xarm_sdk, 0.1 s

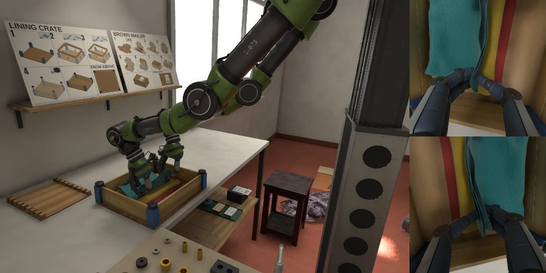R 570 -6 57, 21 17 -96, 97 -18 18, 0, tips 0 -6 144, 12 11 146, -12 11 146. L 595 137 57, 13 -23 -96, -97 18 -17, 0, tips 0 5 144, 12 -12 146, -12 -12 146. Base. Camera 80 863 553, 33 -89 -31, -93 -36 2
right.set_servo_cartesian([569.9, -5.7, 57.1, 169.6, -11.6, 81.3])
right.set_gripper_position(1)
right.move_thumb(0.0, -6.4, 143.7)
right.move_index(11.5, 10.6, 146.4)
right.move_middle(-11.5, 11.1, 145.7)
left.set_servo_cartesian([595.0, 137.4, 56.8, -169.8, -11.5, -102.8])
left.set_gripper_position(0)
left.move_thumb(0.0, 5.0, 143.6)
left.move_index(11.5, -12.0, 145.9)
left.move_middle(-11.5, -11.6, 145.7)
base.move(0.0, 0.0, 0.0)

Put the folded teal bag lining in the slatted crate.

right.set_servo_cartesian([565.5, -4.9, 58.0, 169.9, -11.5, 81.3])
right.set_gripper_position(85)
right.move_thumb(0.0, -18.4, 145.7)
right.move_index(11.5, 17.6, 146.4)
right.move_middle(-11.5, 17.1, 146.7)
left.set_servo_cartesian([590.9, 138.1, 58.4, -170.1, -11.6, -102.7])
left.set_gripper_position(84)
left.move_thumb(0.0, 18.0, 145.6)
left.move_index(11.5, -17.0, 146.9)
left.move_middle(-11.5, -17.6, 146.7)
base.move(0.0, -0.1, 0.0)
